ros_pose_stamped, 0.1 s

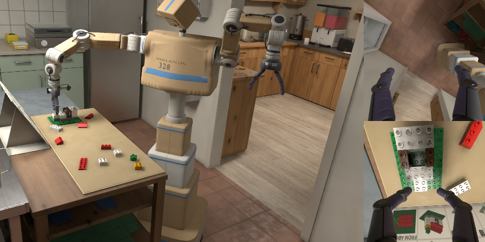R 346 -601 83, 1 0 -100, 71 70 0, 53, tips 0 -35 146, 0 35 147. L 299 500 383, 0 0 -100, 0 -100 0, 126, tips 0 75 146, 0 -74 147. Base. Camera 1895 514 831, -90 -22 -38, -28 96 9
right_pose: {position: {x: 0.3462, y: -0.6006, z: 0.0828}, orientation: {x: 0.384, y: 0.923, z: 0.000, w: 0.004}}
right_gripper: {position: 0.0535}
right_thumb: {thumb_x: 0.0000, thumb_y: -0.0350, thumb_z: 0.1459}
right_index: {index_x: 0.0000, index_y: 0.0350, index_z: 0.1467}
left_pose: {position: {x: 0.2993, y: 0.4998, z: 0.3833}, orientation: {x: -1.000, y: 0.000, z: 0.000, w: 0.001}}
left_gripper: {position: 0.1261}
left_thumb: {thumb_x: 0.0000, thumb_y: 0.0745, thumb_z: 0.1460}
left_index: {index_x: 0.0000, index_y: -0.0741, index_z: 0.1465}
base: {forward: 0.0000, left: 0.0000, turn_left: 0.000}

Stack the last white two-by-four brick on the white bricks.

right_pose: {position: {x: 0.3749, y: -0.5803, z: 0.0932}, orientation: {x: 0.528, y: 0.849, z: 0.000, w: 0.001}}
right_gripper: {position: 0.0543}
right_thumb: {thumb_x: 0.0000, thumb_y: -0.0362, thumb_z: 0.1460}
right_index: {index_x: 0.0000, index_y: 0.0350, index_z: 0.1468}
left_pose: {position: {x: 0.3000, y: 0.5003, z: 0.3827}, orientation: {x: -1.000, y: 0.000, z: 0.001, w: 0.001}}
